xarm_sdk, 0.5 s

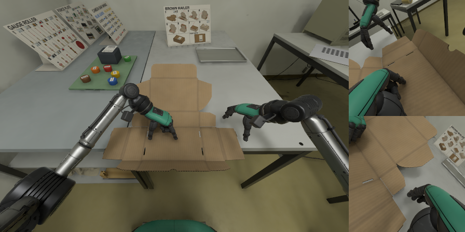R 498 -242 776, 0 2 -100, 92 39 1, 96, tips 15 -13 123, 21 106 124, 4 106 126, -13 107 122, -28 103 103. L 474 45 735, -21 1 -98, 1 100 0, 62, tips 16 6 125, 15 -99 126, 6 -43 75, -10 -40 66, -21 -39 60. Base. Head 0 34. Camera 192 0 1187, 66 0 -75, 0 -100 0
right.set_servo_cartesian([497.9, -241.6, 775.8, 179.5, -1.3, 112.9])
right.set_gripper_position(850)
right.move_thumb(14.8, -12.6, 122.8)
right.move_index(21.0, 105.6, 124.2)
right.move_middle(4.0, 106.0, 125.6)
right.move_ring(-12.9, 106.6, 121.9)
right.move_little(-27.6, 103.3, 102.8)
left.set_servo_cartesian([474.4, 44.8, 735.1, 179.7, -12.2, 179.7])
left.set_gripper_position(551)
left.move_thumb(15.6, 5.9, 124.7)
left.move_index(14.9, -99.2, 125.7)
left.move_middle(6.4, -43.5, 74.5)
left.move_ring(-9.5, -40.0, 65.9)
left.move_little(-21.1, -38.8, 59.5)
base.move(0.0, 0.0, 0.0)
head.move(-0.1, 34.4)

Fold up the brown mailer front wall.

right.set_servo_cartesian([471.7, -236.3, 797.8, 160.7, -2.1, 124.3])
right.set_gripper_position(848)
right.move_index(20.9, 105.8, 124.6)
right.move_middle(4.1, 105.4, 125.5)
right.move_little(-27.8, 104.9, 102.3)
left.set_servo_cartesian([473.8, 46.2, 723.1, 180.2, -12.6, 179.4])
left.set_gripper_position(522)
left.move_thumb(9.0, 2.0, 124.2)
left.move_index(14.2, -100.7, 124.9)
left.move_middle(6.4, -43.5, 74.6)
left.move_ring(-9.5, -40.0, 65.8)
left.move_little(-21.1, -39.0, 59.9)
